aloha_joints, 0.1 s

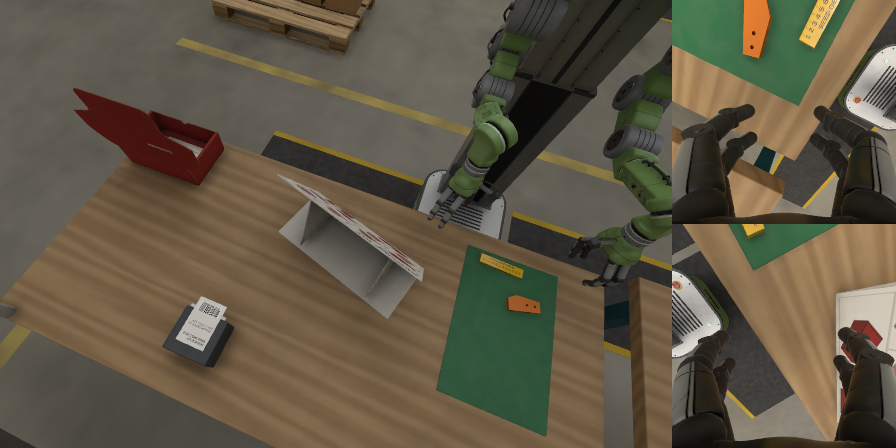R joints 1 -32 90 60 48 -133 73, 496 -203 923, 22 -1 -97, 88 -43 21, 122, tips 19 -69 147, 18 69 147, -18 69 147, -18 -69 147. L joints -2 -18 85 50 50 -136 76, 530 183 923, 18 0 -98, -91 -39 -16, 66, tips 18 41 147, 18 -41 146, -18 -41 146, -18 41 146. Torso joints 669. Base. Camera 1056 -374 1716, -43 -13 -89, -37 93 4
[-0.039, -0.309, 1.476, 0.870, 0.878, -2.367, 1.320, 0.52, 0.018, 0.041, 0.147, 0.018, -0.041, 0.146, -0.018, -0.041, 0.146, -0.018, 0.041, 0.146, 0.011, -0.559, 1.570, 1.047, 0.845, -2.314, 1.280, 0.97, 0.019, -0.069, 0.147, 0.018, 0.069, 0.147, -0.018, 0.069, 0.147, -0.018, -0.069, 0.147, 0.669, 0.000, 0.000, 0.000]

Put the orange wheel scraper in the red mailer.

[-0.093, -0.023, 1.340, 0.672, 0.880, -2.370, 1.340, 0.52, 0.018, 0.041, 0.146, 0.018, -0.041, 0.146, -0.018, -0.041, 0.146, -0.018, 0.040, 0.146, 0.011, -0.563, 1.572, 1.049, 0.846, -2.315, 1.282, 0.82, 0.019, -0.059, 0.147, 0.018, 0.058, 0.147, -0.018, 0.059, 0.147, -0.018, -0.059, 0.147, 0.670, 0.000, 0.000, 0.000]
